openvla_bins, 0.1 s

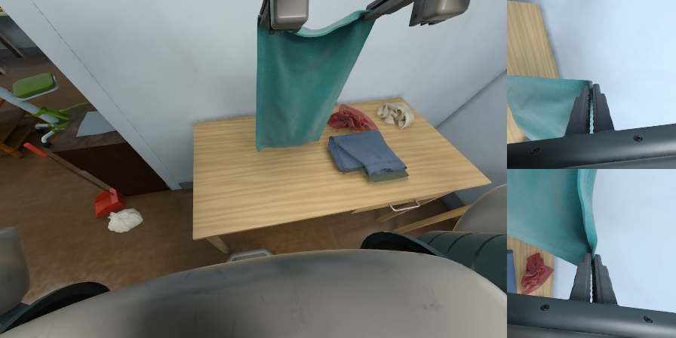R 265 -347 370, -12 -38 92, -8 -92 -39, 4. L 27 -318 352, -12 -38 92, -8 -92 -39, 6. Base. Head -9 57. Camera 1524, 0 -54 -84

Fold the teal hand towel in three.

128 128 128 128 128 128 3 128 128 128 128 128 128 14 128 128 128 128 128
